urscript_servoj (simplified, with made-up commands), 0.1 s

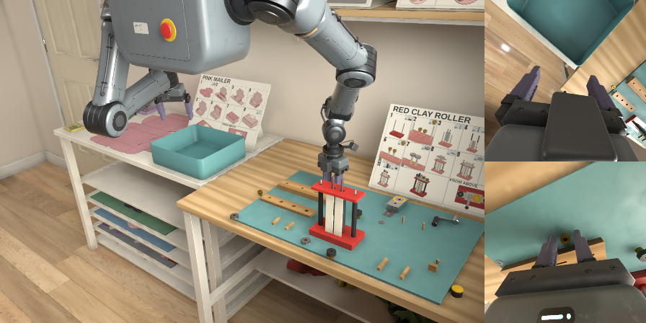R joints 54 12 -106 49 -50 -12 -42, 464 -138 31, 0 0 -100, -17 -99 0, 35. L joints -31 -4 14 137 41 -91 -24, 255 382 267, 23 12 -97, 49 -87 1, 94. Torso joints 724. Base. Camera -712 -811 783, 66 61 -43, 65 -76 -7
right: servoj([0.9486, 0.2104, -1.8573, 0.8557, -0.8680, -0.2038, -0.7407])
right: rq_move(161)
left: servoj([-0.5489, -0.0617, 0.2436, 2.3935, 0.7101, -1.5929, -0.4198])
left: rq_move(0)
set_torso([0.724])
set_base([0.000, 0.000, 0.0000])

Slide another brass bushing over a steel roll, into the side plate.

right: servoj([0.9488, 0.2105, -1.8574, 0.8573, -0.8677, -0.2050, -0.7402])
right: rq_move(255)
left: servoj([-0.5483, -0.0626, 0.2442, 2.3935, 0.7103, -1.5933, -0.4209])
set_base([0.000, 0.000, -0.0003])
